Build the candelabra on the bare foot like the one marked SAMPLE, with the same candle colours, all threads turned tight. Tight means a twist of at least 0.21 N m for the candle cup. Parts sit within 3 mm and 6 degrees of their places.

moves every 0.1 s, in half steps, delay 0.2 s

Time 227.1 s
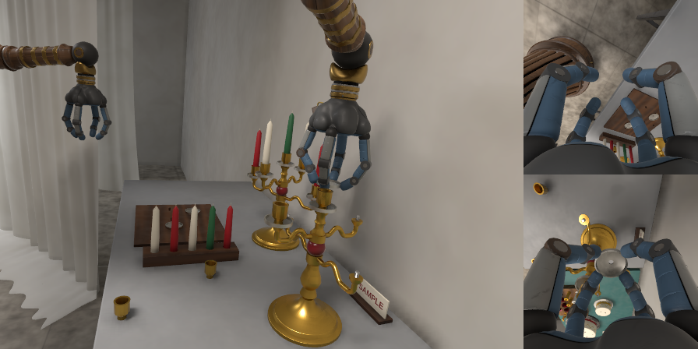C514 R543543422499600500589501455050t500465678i535500678m500535678r466500678e481448340 L341553548500600500496500600059t500540679i539500679m500461679r461500679e237494546

R538536444
R519536467
R505520487
R498504498
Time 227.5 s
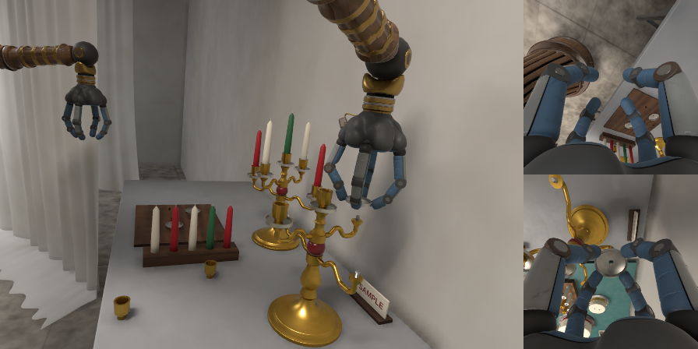C514 R555549409499600500589501455050t500465678i535500678m500535678r466500678e481452339 L341553547500600500496500600059t500540679i539500679m500461679r461500679e237494546

hold
R496498501
hold
hold
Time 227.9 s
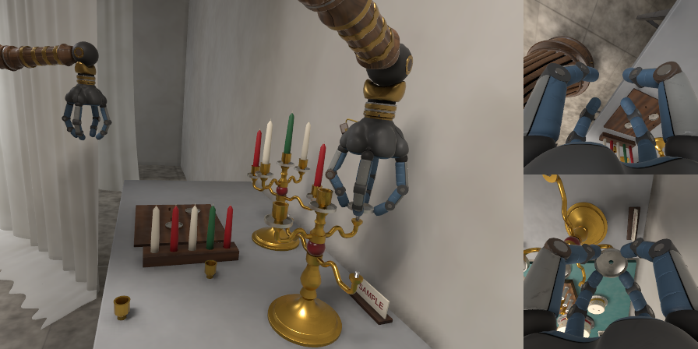C514 R556550408500600500589500455050t500465678i535500678m500535678r466500678e481454339 L341553548500600500496500600059t500540679i539500679m500461679r461500679e237494546

R496498501
hold
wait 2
R496506501500500502500
R495514503
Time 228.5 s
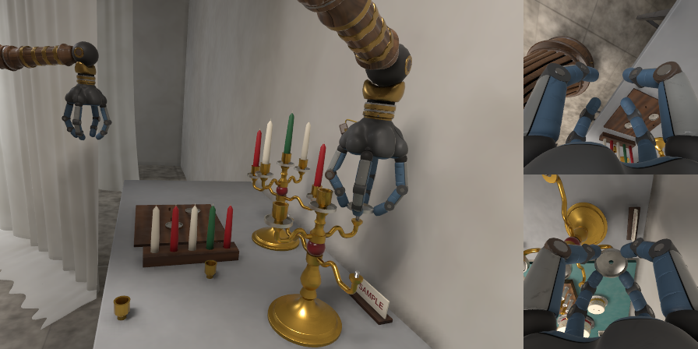C514 R556551408500600500589500455050t500465678i535500678m500535678r466500678e481454339 L341553548500600500496500600059t500540679i539500679m500461679r461500679e237494546

R497516503500500502500
R498514500
R498512498
R496510499
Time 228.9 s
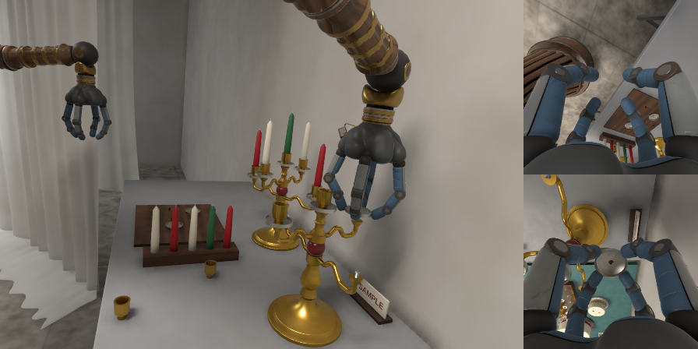C514 R555553409499600500589501455050t500465678i535500678m500535678r466500678e481456340 L341553548500600500496500600059t500540679i539500679m500461679r461500679e237494546

R496506499
Re502498508
hold
hold
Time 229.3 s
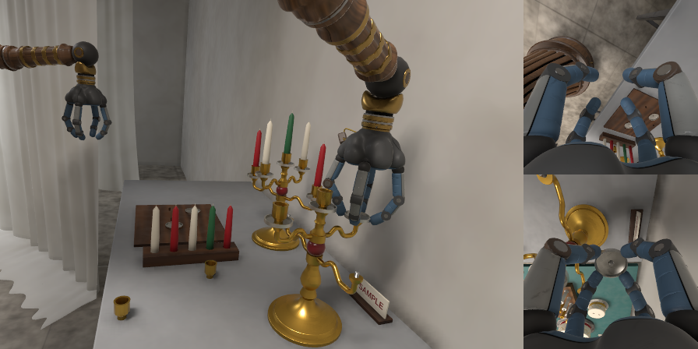C514 R555556409499600500589501455050t500465678i535500678m500535678r466500678e481458341 L341553548500600500496500600059t500540679i539500679m500461679r461500679e237494546

Rt500508496i488500495m499489496r512498495
R498496498t500503499i496500499m500496499r504499499
Rt500499500i501500500m500501500r499500500
R498492500t500499500i501500500r499500500
